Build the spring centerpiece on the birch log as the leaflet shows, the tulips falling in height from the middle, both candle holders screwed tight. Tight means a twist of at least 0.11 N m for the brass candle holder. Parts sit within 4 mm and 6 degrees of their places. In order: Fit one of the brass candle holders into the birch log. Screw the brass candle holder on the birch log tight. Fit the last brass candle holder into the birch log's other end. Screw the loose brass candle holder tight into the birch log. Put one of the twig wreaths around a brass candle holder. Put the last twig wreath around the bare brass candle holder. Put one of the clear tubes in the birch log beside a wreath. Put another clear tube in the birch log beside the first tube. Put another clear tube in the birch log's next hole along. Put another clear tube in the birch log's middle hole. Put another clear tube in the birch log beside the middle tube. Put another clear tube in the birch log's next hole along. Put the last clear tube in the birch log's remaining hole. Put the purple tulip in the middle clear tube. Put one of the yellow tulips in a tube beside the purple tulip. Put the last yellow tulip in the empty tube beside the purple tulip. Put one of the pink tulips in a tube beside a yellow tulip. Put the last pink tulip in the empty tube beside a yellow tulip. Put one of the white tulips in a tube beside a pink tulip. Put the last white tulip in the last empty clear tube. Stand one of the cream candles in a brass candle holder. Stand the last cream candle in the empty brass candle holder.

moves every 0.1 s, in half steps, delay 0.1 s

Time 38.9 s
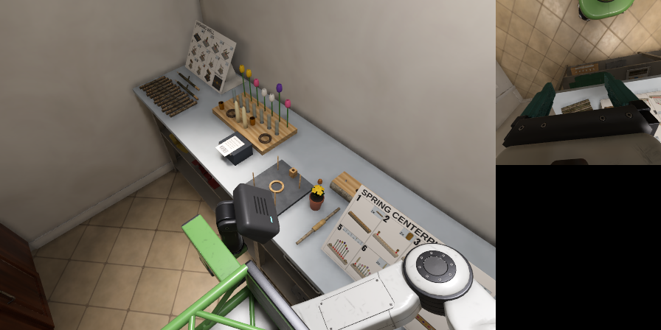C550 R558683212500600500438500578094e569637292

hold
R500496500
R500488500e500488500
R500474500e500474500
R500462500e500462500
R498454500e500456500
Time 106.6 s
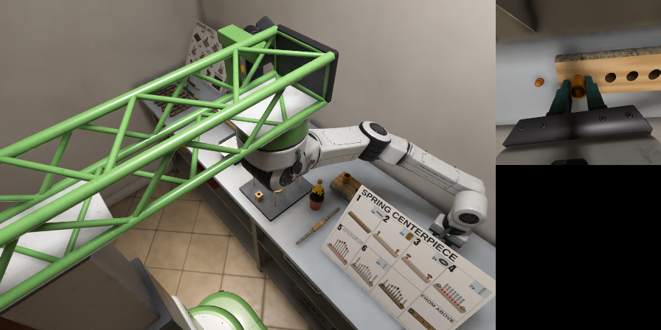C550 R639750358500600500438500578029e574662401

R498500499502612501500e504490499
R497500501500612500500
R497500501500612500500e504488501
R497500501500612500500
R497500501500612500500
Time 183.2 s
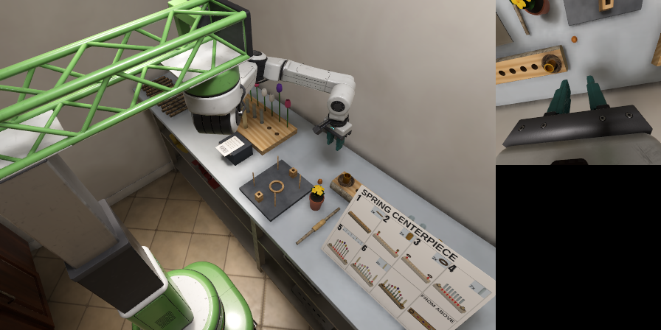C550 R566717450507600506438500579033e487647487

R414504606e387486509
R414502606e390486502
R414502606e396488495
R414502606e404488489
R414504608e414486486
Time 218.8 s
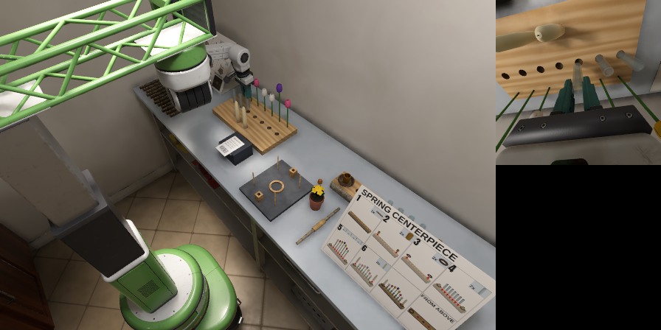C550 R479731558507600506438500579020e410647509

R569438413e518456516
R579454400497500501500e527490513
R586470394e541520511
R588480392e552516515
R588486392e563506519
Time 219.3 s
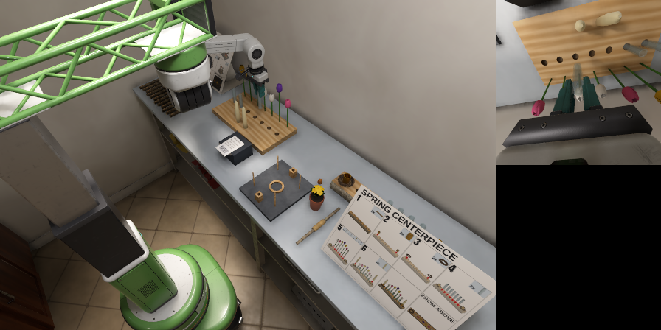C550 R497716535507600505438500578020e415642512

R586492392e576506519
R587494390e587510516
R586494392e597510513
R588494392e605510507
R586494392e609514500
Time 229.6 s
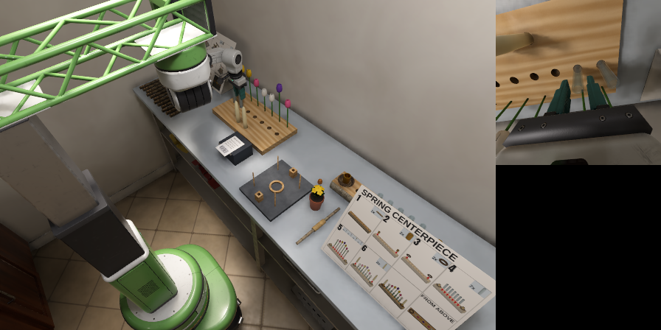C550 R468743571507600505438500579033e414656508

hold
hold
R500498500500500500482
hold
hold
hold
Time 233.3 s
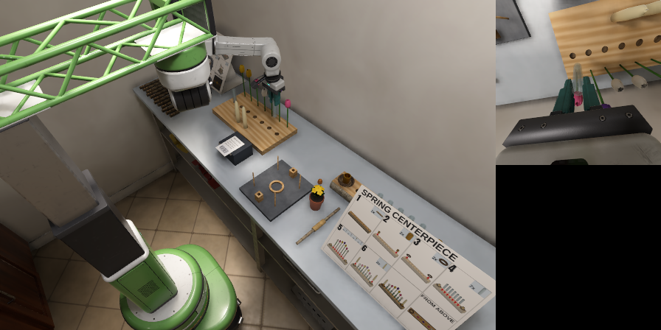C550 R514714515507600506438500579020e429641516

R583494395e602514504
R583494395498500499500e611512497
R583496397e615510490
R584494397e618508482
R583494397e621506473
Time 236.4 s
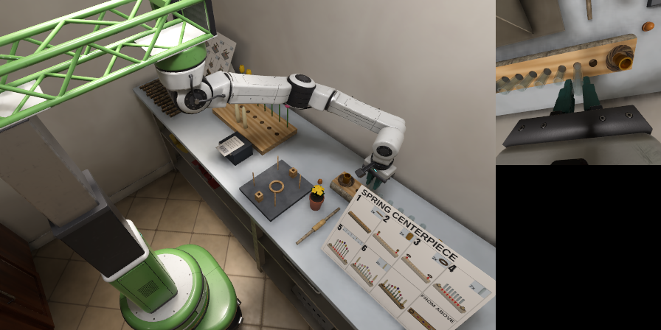C550 R596734412505600505438499579020e528656457

R500528500
R498534499
R498534499
R500526500
R500518500
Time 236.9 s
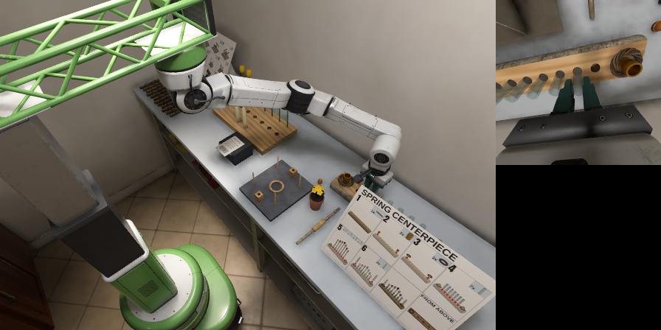C550 R596742412506600505438499579020e527660454

hold
hold
R500502500500500500510
R500502500500500500508
hold
hold
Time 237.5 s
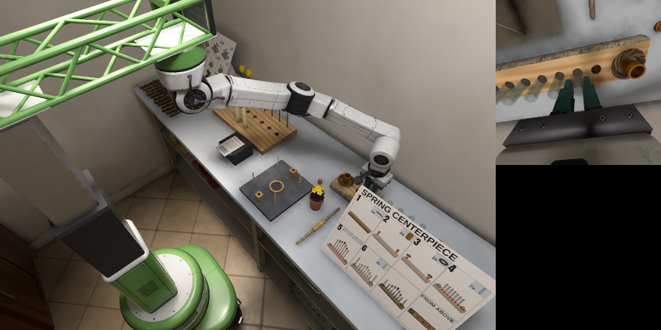C550 R596743412506600505438499579021e527661453

hold
R500490500
R500480500
R500468500
R497458501500500500505e503476518
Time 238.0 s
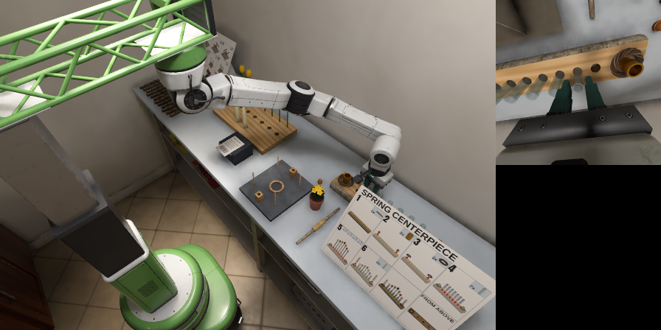C550 R596741412506600505438499579028e527660454

R489444513e499470535
R475436530e489468558
R454440556e470474585
R436450580e451480604
R424464597e433486613
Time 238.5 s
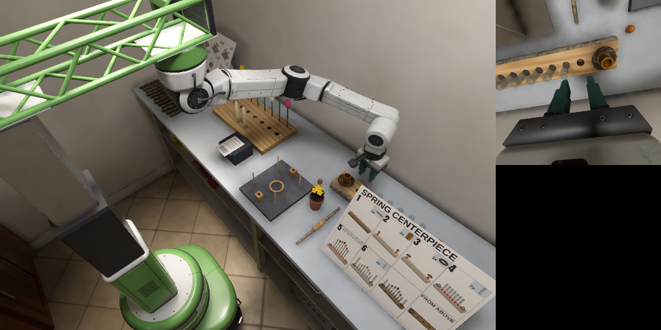C550 R589726421506600505438500579033e525653467

R417476603e419492610
R414484606e412494601
R412490608e403494594
R414496608e398494586
R414498606e393494576
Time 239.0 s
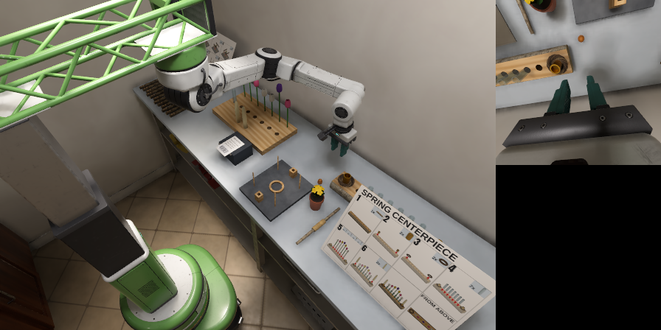C550 R570721446506600505438500579033e503651495

R414498606e387492568
R414500606e384490558
R414500606e382488550
R414498606e381484541
R414498606e380484532
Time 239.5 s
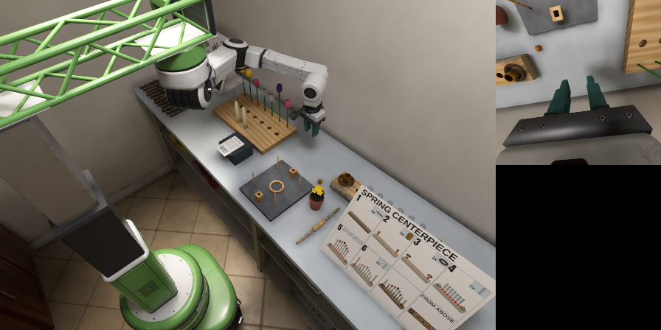C550 R545721477506600505438500579033e473648512

R415498605e381484522
R415498605e386482513
R414498606e389482505
R414500606e395484499
R414500606e403484493
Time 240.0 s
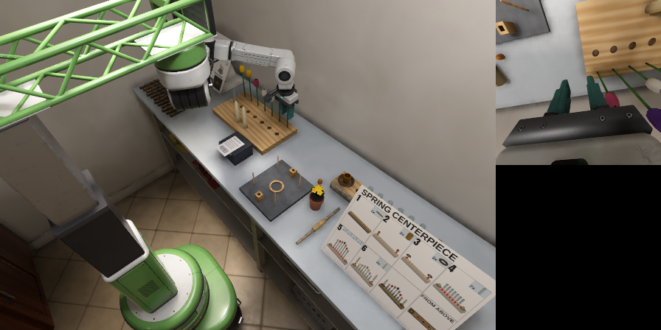C550 R522721505506600505438500579033e442644517

R417498605e413488488
R417498605501498498500e421490484
R417498605e428492482
R414498606e439494482
R414498606e449496483
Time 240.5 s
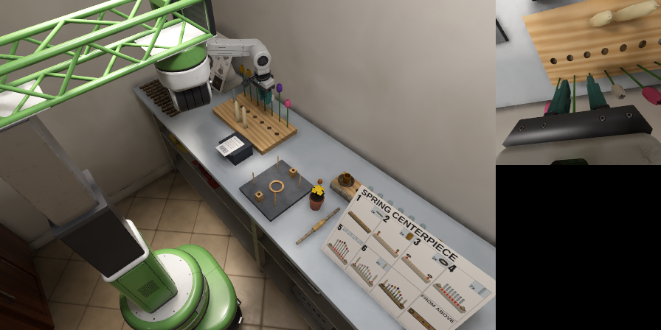C550 R499720533507600505438500578033e419641514

R414500606e462494487
R415502605
R415504605
R417514603
R417522603e510518501
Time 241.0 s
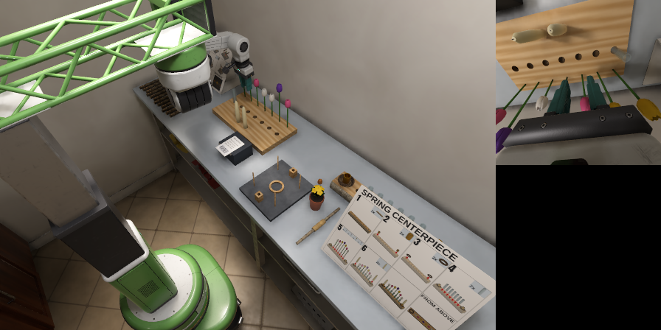C550 R476721562507600505438500578033e409641510

R426536591e520524502
R436546578e532528506
R460550552
R479544527
R495530509
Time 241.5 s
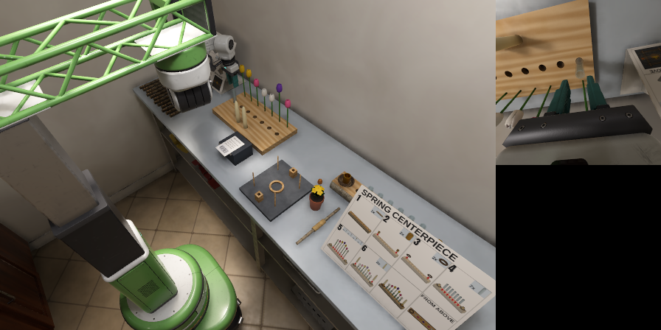C550 R460732582507600505438501578033e415648511

R501514504
R502504501
hold
R501500498
hold
hold
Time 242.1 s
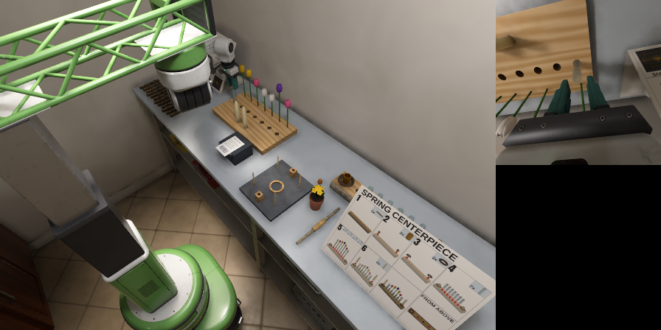C550 R460735583507600506438500578033e417651511

R501510498500502500500
R499520496
R499534496
R498540499
R500534500
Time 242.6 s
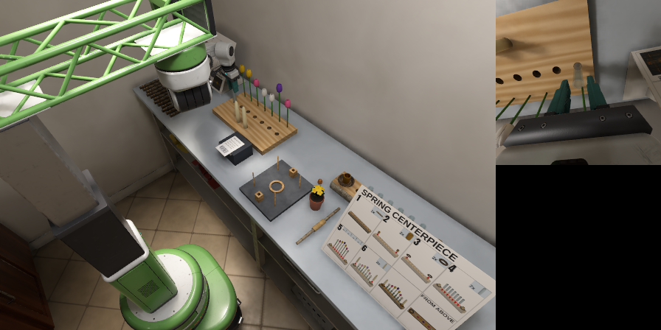C550 R459740582507600505438500579033e418653510

R500516500
hold
R500502500
R500500500500500500482
hold
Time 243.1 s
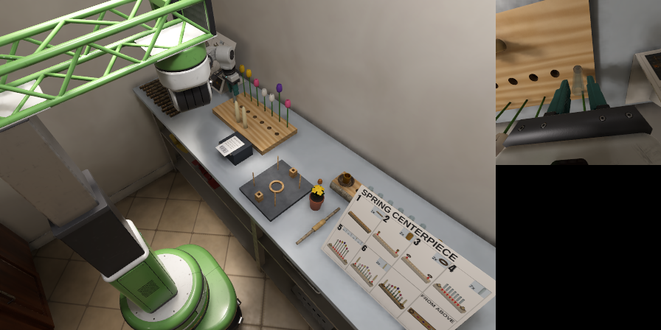C550 R459744582507600505438500579033e420656510

hold
hold
hold
hold
hold
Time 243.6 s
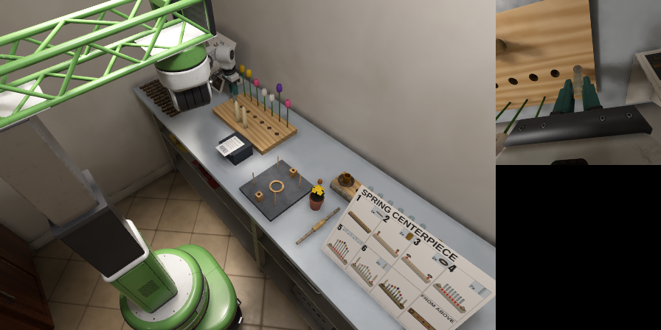C550 R460744582507600505438500579020e420656510

hold
R500492500500500500493
R500484500500500500504
R500472500
R501460496
R504444493e474462502
R512430483
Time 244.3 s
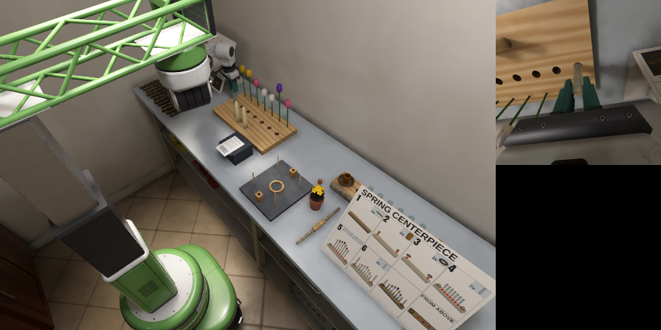C550 R460738582507600505438500579020e417653510

R532424460
R550426439
R566440416e472456497
R576454403e484470499
R583468397e496498499
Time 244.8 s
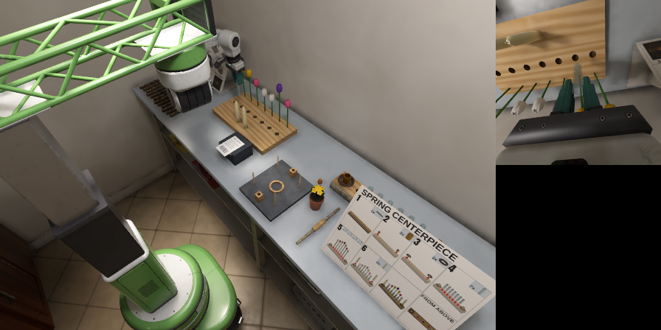C550 R470720570507600506438499579020e408641510

R585478395
R588486394
R588492392
R586494392e545500517
R586496394e554496520
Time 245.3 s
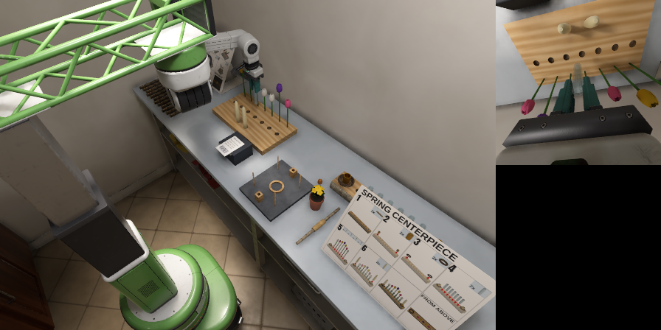C550 R490715545507600506438499579020e411641511

R586496394
R586496394
R586494394e583508517
R583494395e594504514
R583494395e602508509
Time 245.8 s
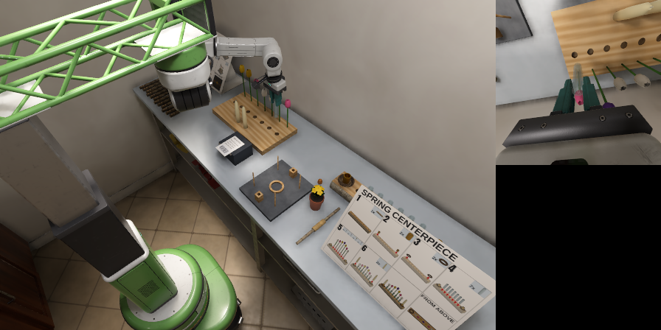C550 R513714516507600506438500579020e430642516

R586496394e609512502
R586496394e616512494
R586494394e618512486
R584494393e621512477
R583496395e622508469
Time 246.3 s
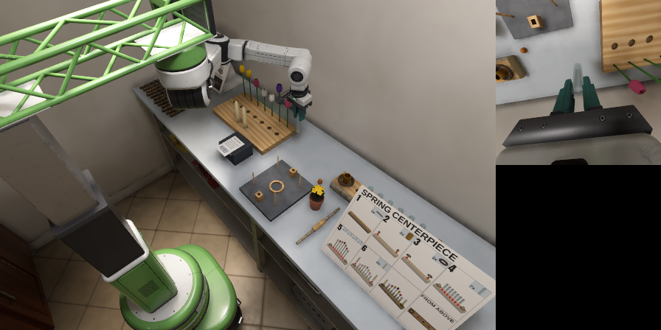C550 R538712485507600506438500579020e459645516

R585494395e621506460
R585494395e620506449
R584496393e617506440
R584500393e611506431
R585506395e605504423
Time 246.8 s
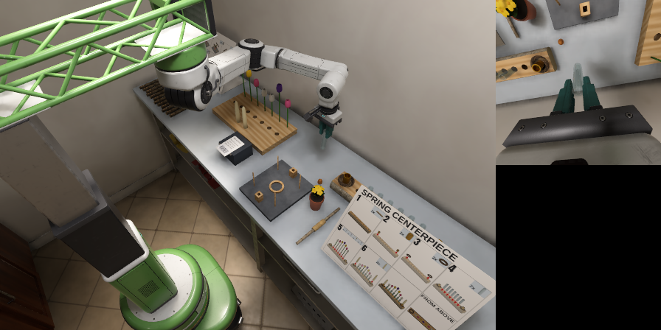C550 R558711460506600506438500579020e492647504

R584512397e597506416
R583524397e590512407
R579536402e581516402
R567552419e561524411
R549564440e539530427
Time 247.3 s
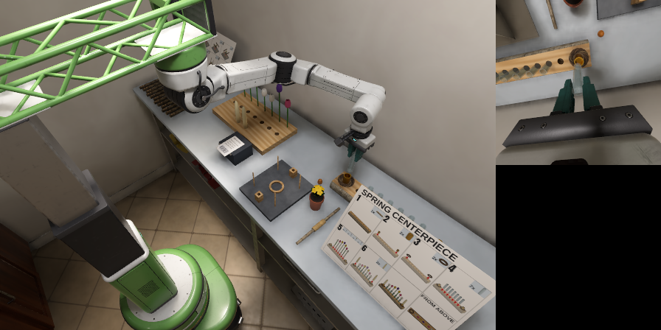C550 R580715432506600505438499579020e517649480

R530562466e521530450
R513552485e507524473
R505532497
R502514501
R499504502
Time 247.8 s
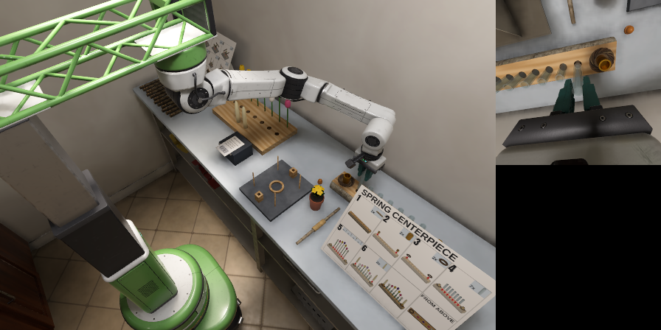C550 R590730420506600505438500579020e523655468

hold
R500498500499500502500
hold
hold
hold
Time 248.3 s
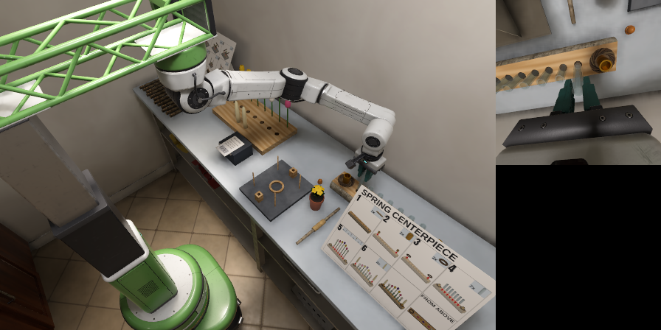C550 R590731420506600505438500579020e523656468

R499506502
R499512502
R497516501
R498518499
R500524500
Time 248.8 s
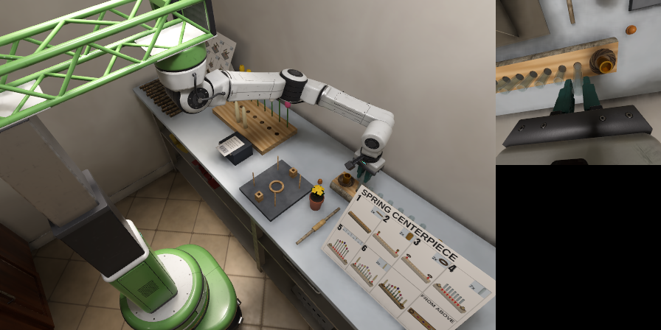C550 R590733420506600505438500579020e523657467

R500528500
R498532499
R500534500499500497500
R500528500
R500516500500500500500
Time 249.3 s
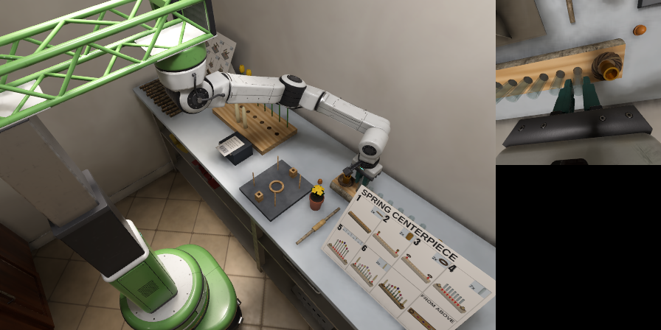C550 R590741420506600505438500579020e522661466

R498508499
hold
hold
R500502500500500500510
R500502500500500500508
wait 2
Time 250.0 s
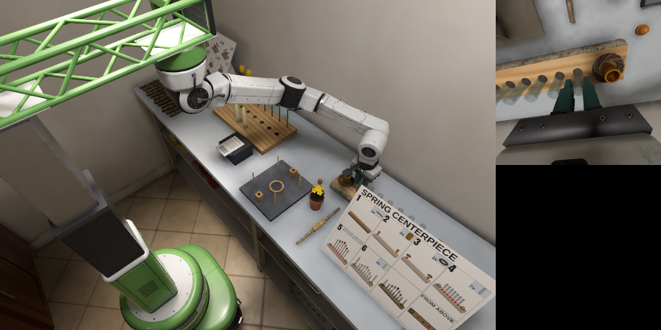C550 R590743421507600505438500579020e522663465

hold
hold
R498494499
R498486499
R500474500
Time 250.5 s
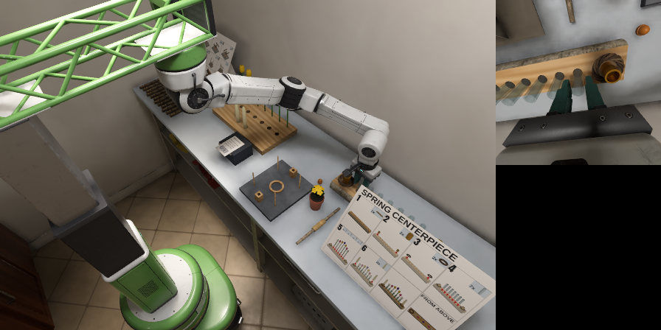C550 R590743421507600505438500579028e522663465

R500464500e508476509
R496450507499496502514
R489434520499490502500
R474426540500482500500
R457422566500474500500
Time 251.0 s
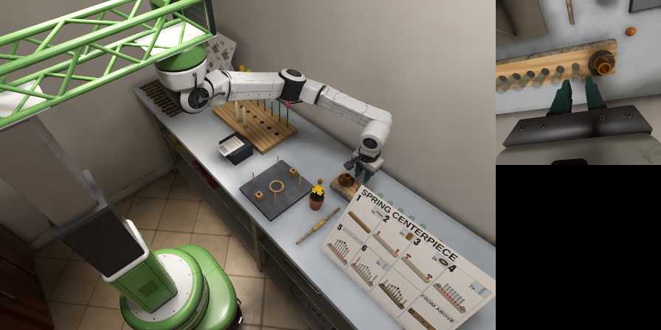C550 R589734422506600505437500577028e521657470

R445428589499466502500e445470589
R437438601497462503500e434472592
R433448606497458503500e425478587
R430454610499454504500e417486580
R431460608499452502500e413486572
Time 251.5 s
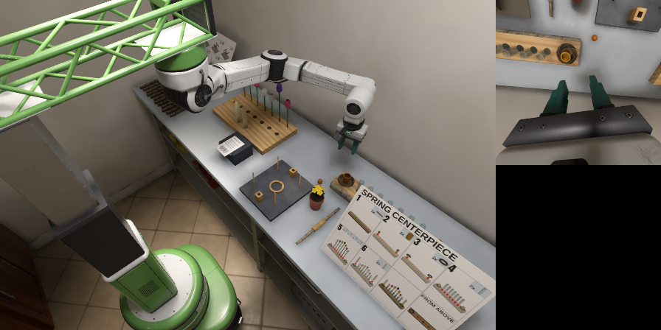C550 R574714445504600505415501553042e506650492

R433464606497452501500
R433466606497452501500
R434466605497452503500e410490548
R434466603497452501500e410488542
R434466603499452502500e412486536
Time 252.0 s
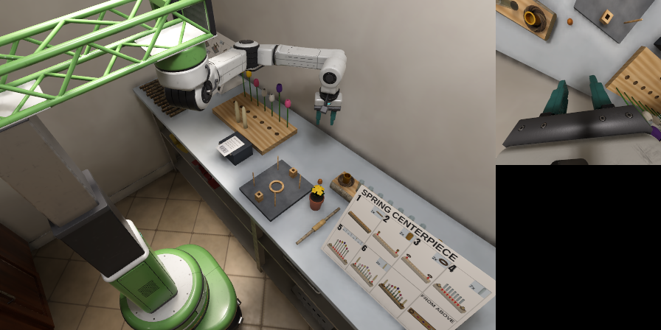C550 R556705473501600504401501512042e482647509

R434466605497452501500e412486530
R433466606497452501500e410486525
R432468610498454499500e412486519
R430470610498456499500e415484514
R429474611498458499500
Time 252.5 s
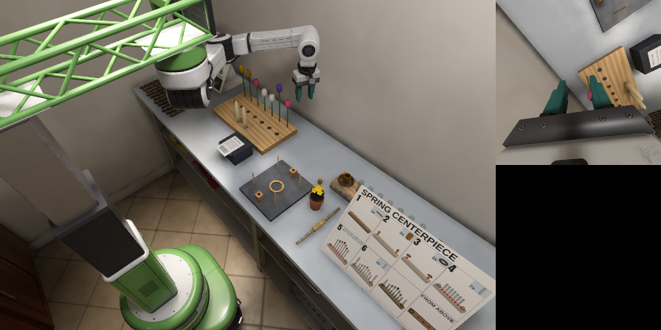C550 R539696502500600502405501468042e458644516

R429480611500462500500
R433494606500470500500
R440508598500478500500e452498499
R454526575499486502500e465504497
R472536546e482512496
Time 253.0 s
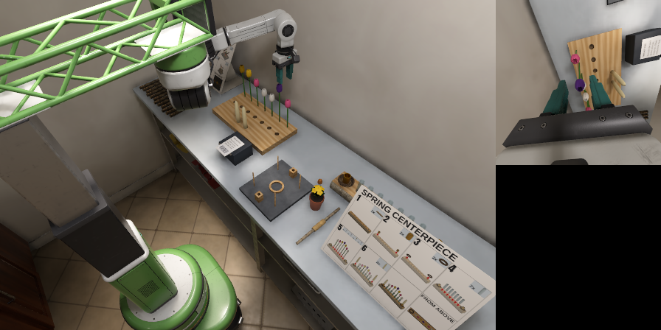C550 R521693530500600500420500441042e440643517

R487534519500498500500e491512497
R496520507e494508498
R497508501
hold
hold
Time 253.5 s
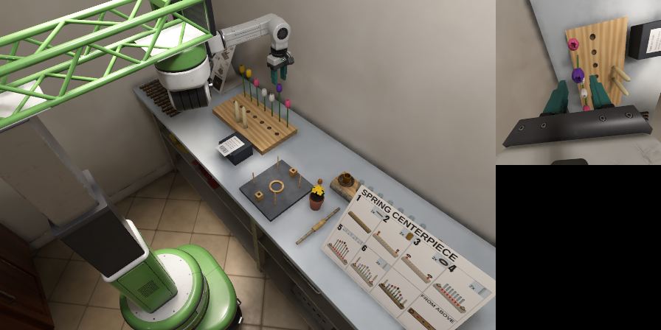C550 R517699537500600500421500438042e437645517

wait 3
R503506497
R503514497
R501530496
R501542498
R500544500
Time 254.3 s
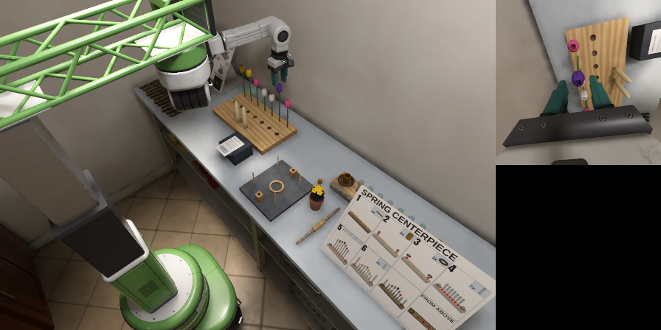C550 R517701536500600500421500438042e437647516

R501538498
R500524500
R500512500
hold
hold
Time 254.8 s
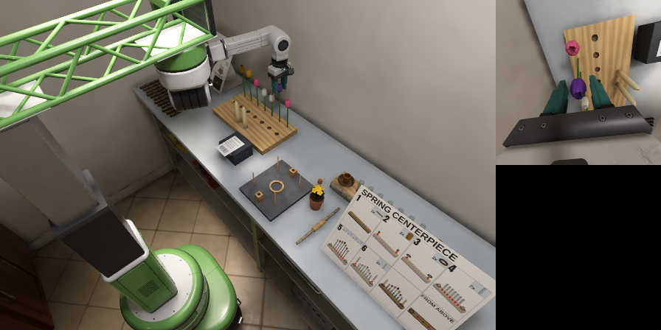C550 R517711536500600500421500438042e438652515

R500498500503500499484
hold
R500500500500500500500
hold
hold
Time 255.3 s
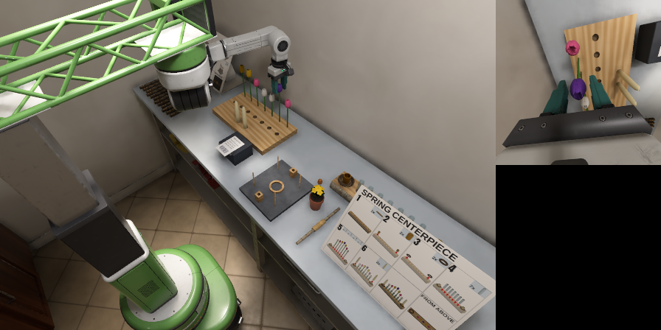C550 R517711536500600501421501438039e437652515

hold
R498498499500500500496
hold
hold
hold
R501490498
